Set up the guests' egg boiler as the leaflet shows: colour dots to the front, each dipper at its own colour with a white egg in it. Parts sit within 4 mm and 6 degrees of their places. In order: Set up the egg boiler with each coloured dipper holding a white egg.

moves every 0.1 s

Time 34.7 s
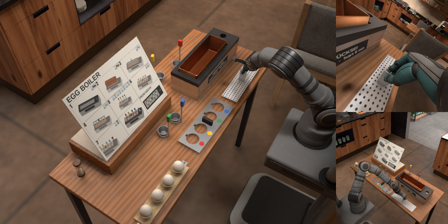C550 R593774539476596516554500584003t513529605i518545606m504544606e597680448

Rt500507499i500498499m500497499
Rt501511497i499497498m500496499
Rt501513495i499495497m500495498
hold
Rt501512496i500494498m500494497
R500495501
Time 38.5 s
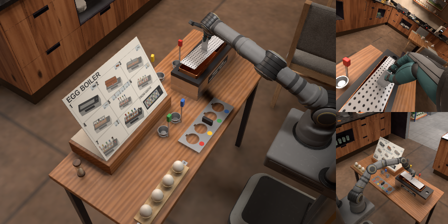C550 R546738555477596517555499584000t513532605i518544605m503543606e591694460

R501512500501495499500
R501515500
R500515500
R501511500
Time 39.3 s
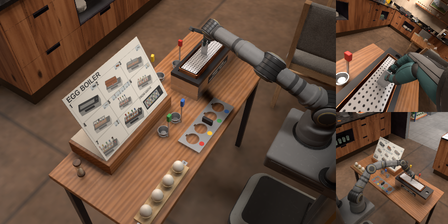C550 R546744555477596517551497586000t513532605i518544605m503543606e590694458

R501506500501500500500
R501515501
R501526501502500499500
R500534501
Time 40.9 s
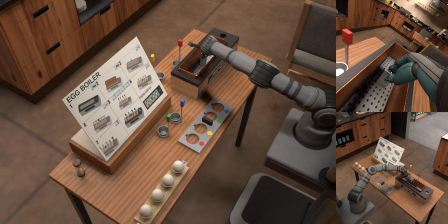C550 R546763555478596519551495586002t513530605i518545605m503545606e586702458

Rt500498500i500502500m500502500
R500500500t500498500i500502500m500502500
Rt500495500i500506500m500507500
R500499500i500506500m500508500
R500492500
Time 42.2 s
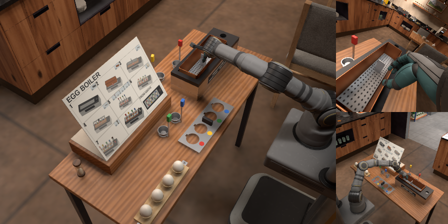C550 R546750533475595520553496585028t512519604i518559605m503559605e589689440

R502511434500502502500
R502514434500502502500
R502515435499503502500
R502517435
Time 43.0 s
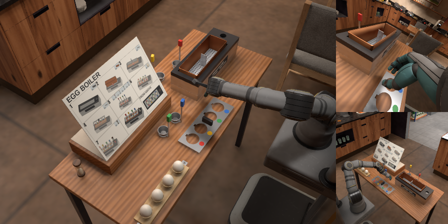C550 R545762489471593522557499582028t512519604i518559605m503559605e599688409

R502530445500502502500
R501533455
R501533467
R501528481
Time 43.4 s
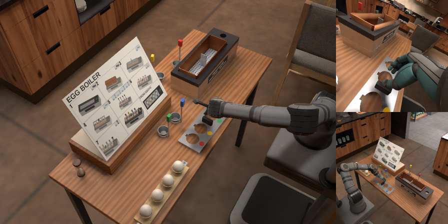C550 R545772475470593523558499581028t512519604i518559605m503559605e602693400

R500521491499500500500
R500512497
R500506500
hold
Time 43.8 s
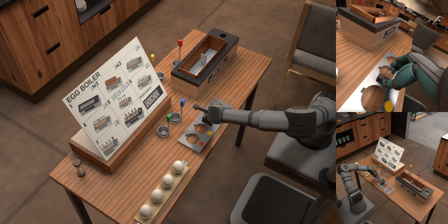C550 R545777473470593522558500581028t512519604i518559605m503559605e601696399

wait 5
R500500502
hold
hold
hold
R501504501
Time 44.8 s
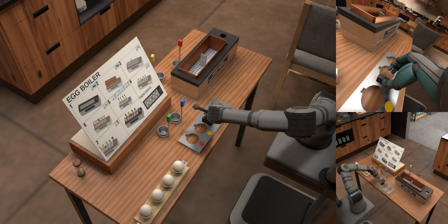C550 R545777473470593522558500581028t512519604i518559605m503559605e600696399

R501510502
R501517502
R500520501t500503500i500498500m500497500
R501519501t500505500i500496500m500495500
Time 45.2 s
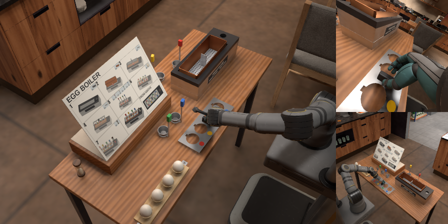C550 R545782473470593522558500581026t512520604i518558605m503558605e599698399

R501515501t500505500i500496500
R501508501500500501500t500505500i500495500m500495500
R500503501t500504500i500495500m500495500
Rt500504500i500495500m500495500
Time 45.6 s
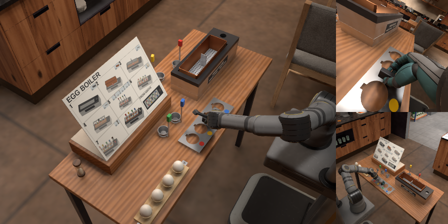C550 R545785473469593522558500581014t513526605i518552605m503552605e598700399

R500500501t500504500i500495500m500495500
Rt500499500i500495500m500495500
Rt500502500i500499500m500499500
Rt501508498i499497499m500499499
Rt501514496i499495498m500498498
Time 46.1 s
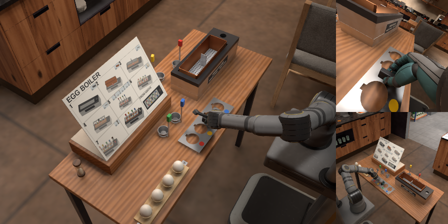C550 R545785473469593522558500581011t513526605i518550606m503550606e598700399

Rt501515495i499493497m500496498
hold
Ri500491497m500494498
hold
R501495501
R500487501
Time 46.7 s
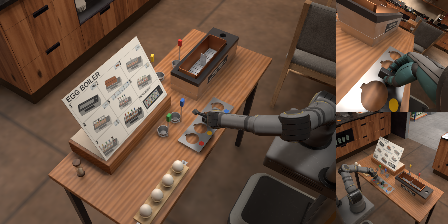C550 R545785473469593522558500581010t512527604i518549605m503550606e598700399

R500473501
R500457502
R501443503
R501433505
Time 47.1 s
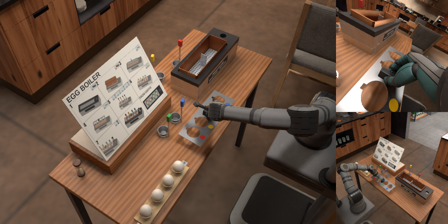C550 R545771474469593522558500581010t512527604i518549605m503550606e602694399

R501429508
R500428513
R500436524
R500449540
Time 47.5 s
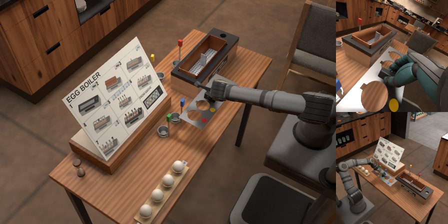C550 R546748478469593522558500581010t512527604i518549605m503550606e609683403

R500466555
R499482566500499500500
R499491571
R500496574
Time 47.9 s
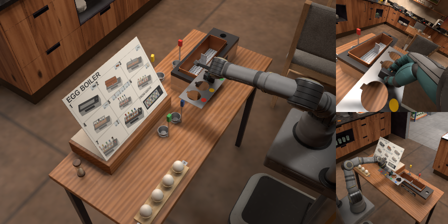C550 R546742500469593521558500582010t512528604i518549605m503550606e604680413

R500498574
R500498574500499500500
R500498574
R500498574
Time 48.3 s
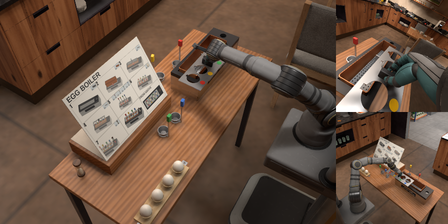C550 R546741524470593521557500582010t512528604i518549605m503550606e596682429

R500498574501499501500
R499499573
R500504566
R500512555500499501500
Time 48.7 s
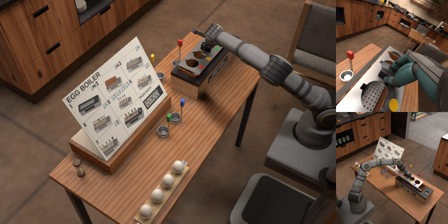C550 R546741547470593521557500582010t512528604i518549605m503550606e591688447

R500519539
R499521522
R499517510
hold
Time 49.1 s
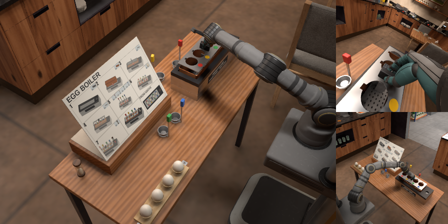C550 R546748555469593521556500583010t512528604i518549605m503550606e589694456

R501504501
hold
hold
R500499499
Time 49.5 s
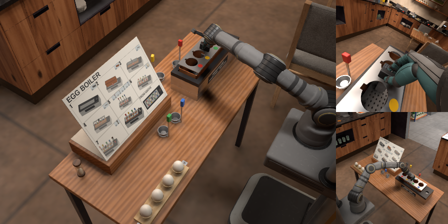C550 R546749555469593521556500583010t512528604i518549605m503550606e589694456

hold
R500499499500500499500
R499499499500500498500
R498501498499501497500
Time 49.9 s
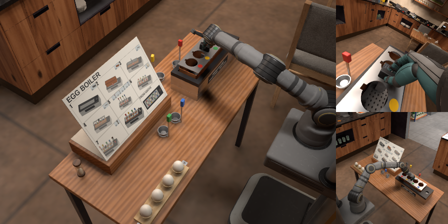C550 R546749555470593521556499583010t512528604i518549605m503550606e589694456

R498504498499501496500m501494497
R499507499
R500509500
R501510500
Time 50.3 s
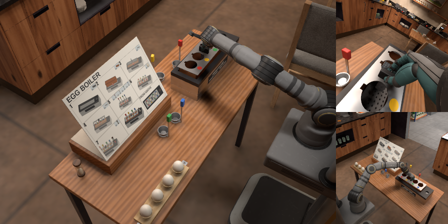C550 R545751554473594520557498582009t512527604i518549605m503550606e588697457

R501508500
R501505500
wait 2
R500501500t501510497i499494498m500495498
Rt500503499i500498499m500498499
Rt500499500i500501500m500501500
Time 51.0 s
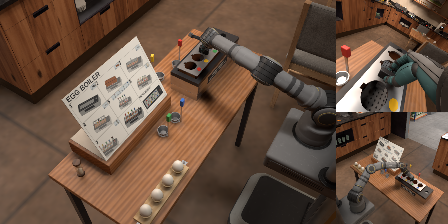C550 R545753554473594521557498582011t512527605i518550605m503550606e588698457

Rt500499500i500501500m500501500
Rt500498500i500502500m500502500
Rt500498500i500502500m500503500
Rt500495500i500507500m500507500
R501498500t500495500i500507500m500507500
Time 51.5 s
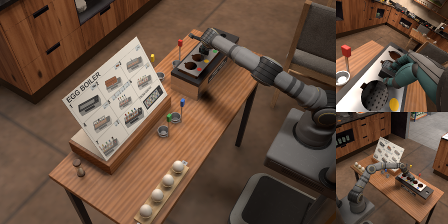C550 R545754554473594520557498582020t512523605i518555606m503556606e588698457

R501491500
R500483499t500499500i500501500m500501500
R498474489500498500500t501495500i500505500m500505500
R495470476500496499500t501490500i500510500m500510500
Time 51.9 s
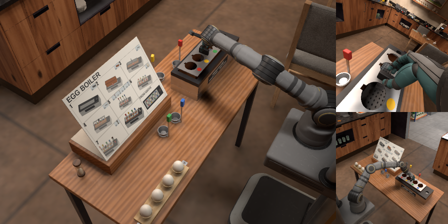C550 R545748553473594520556498583030t513519605i518560606m503561606e588696456

R491474459499492499500t500486500i500514500m500513500
R488481446499489498500
R487490438498486498500
R486495434498485497500
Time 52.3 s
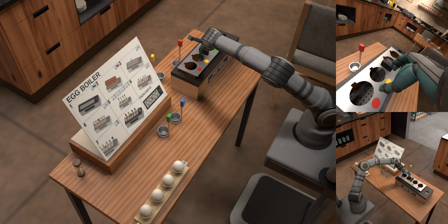C550 R541742535472595516545498589053t512507605i518572606m503572606e591687444

R486498434498485497500
R485501433498485497500
R486502434498485497500
R486503434499485497500
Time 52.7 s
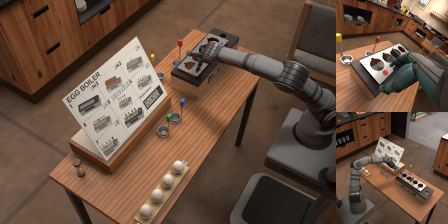C550 R535742512473596509529499596054t512506605i518572606m503572606e597680431

R486504434499485497500
R485505434499486497500e516495470
R485505434499486497500
R485506434499485497500
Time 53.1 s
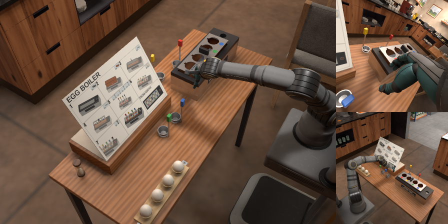C550 R530744490475597505513498599054t512506605i518572606m503572606e603678421

R486506434499485497500
R485506434499485497500
R485506434499485496500
R485507435499485497500
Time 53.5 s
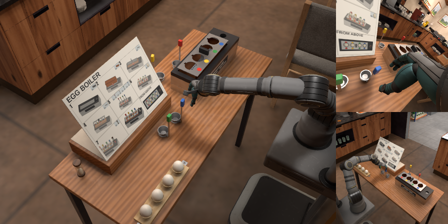C550 R525746468478598500495499600054t512506605i518572606m503572606e607677413

R485508434500485497500
R486509435500485497500
R485510434500485497500
R486512435500485497500
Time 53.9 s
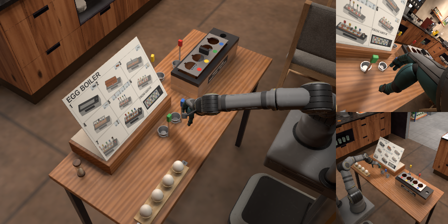C550 R519749446482598497478499598054t512506605i518572606m503572606e609679408

R485515435500485497500
R486519437500485497500
R486523440500486497500
R487527444500487498500
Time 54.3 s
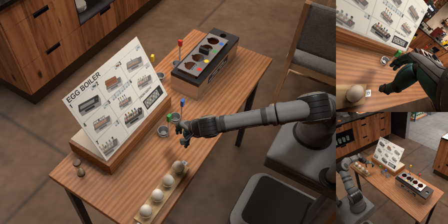C550 R514756424486599495462500592054t512506605i518572606m503572606e608684403

R490531454500490499500
R493533466500493499500
R496529481
R498523491
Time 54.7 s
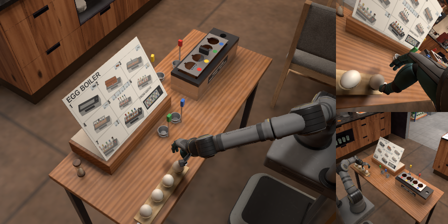C550 R512766413488599494455500589054t512506605i518572606m503572606e605691398

R499513498
hold
R500501501
hold
hold
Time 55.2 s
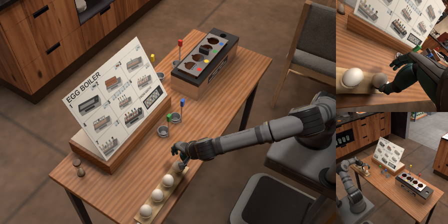C550 R511769413488599494455500589054t512506605i518572606m503572606e604693398

R499506502499500501500
R498513503499501501500
R498522503
R498527503t500503500i500498500m500497500
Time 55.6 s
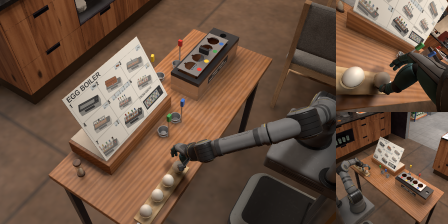C550 R511773413487599494455500589054t512506605i518572606m503572606e603695397

R499525501t500505500i500496500m500495500
R500520501i500496500m500495500
R501512501t500504500i500495500m500494500
Rt500504500i500495500m500494500
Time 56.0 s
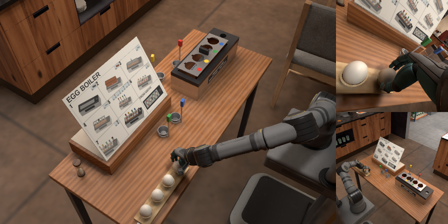C550 R511780413487599493455500590043t512511605i518567606m503565606e601698396

Rt500504500i500495500m500494500
Rt500504500i500495500m500497500
Rt500499500i500494500m500499499
Ri500497500m500500499
Rt500505499i500497499m500496499
